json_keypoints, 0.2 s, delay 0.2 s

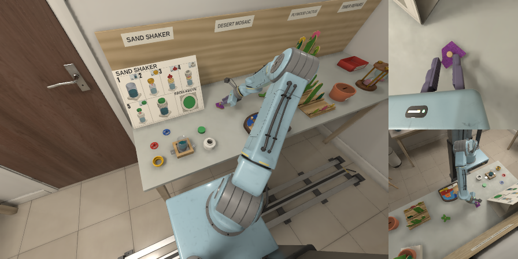R 581 -261 47, 44 52 -73, 77 -64 0, 25. Base. Camera 9 157 649, 57 -22 -79, -37 -93 0
{"arm": {"points": [528.1, -323.5, 135.1, 563.7, -246.6, 47.2, 598.0, -275.4, 47.3]}, "base": [0.0, 0.0, 0.000]}

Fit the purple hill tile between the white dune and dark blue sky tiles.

{"arm": {"points": [534.3, -315.6, 120.7, 569.9, -238.8, 32.8, 604.2, -267.6, 32.9]}, "base": [0.0, -0.1, 0.000]}
